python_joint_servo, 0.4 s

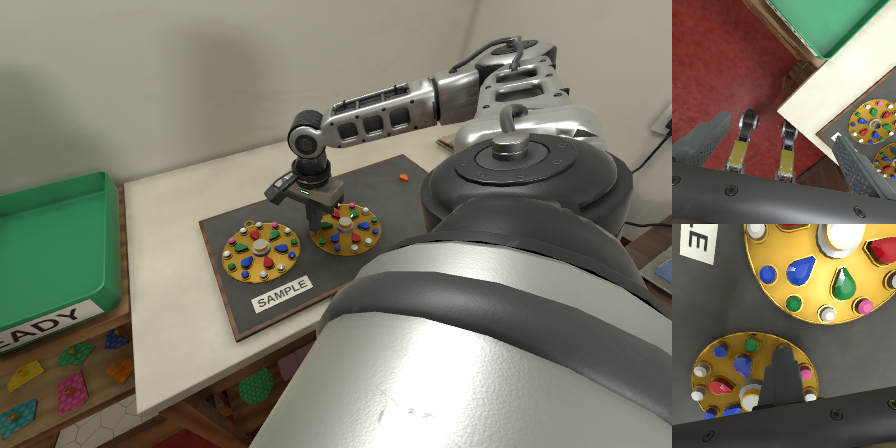R joints 69 88 -88 112 82 -72 -64, 333 -418 818, 1 0 -100, 100 -1 1, 0. L joints 110 6 -86 69 -73 102 -114, 461 -11 1091, 0 0 -100, 0 -100 0, 110. Torso joints 375. Base. Head -60 45. Camera 79 -69 1250, 35 -61 -71, -87 -50 0
right.servo_j([1.196, 1.538, -1.544, 1.960, 1.424, -1.249, -1.119])
right.gripper.move(0.000)
left.servo_j([1.922, 0.109, -1.507, 1.212, -1.274, 1.783, -1.996])
left.gripper.move(0.110)
torso.move(0.375)
base.move(0.000, 0.000, 0.000)
head.move(-1.047, 0.787)

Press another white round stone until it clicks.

right.servo_j([1.159, 1.522, -1.574, 1.932, 1.405, -1.194, -1.125])
left.servo_j([1.921, 0.094, -1.510, 1.188, -1.276, 1.787, -2.006])
torso.move(0.373)
head.move(-1.045, 0.787)
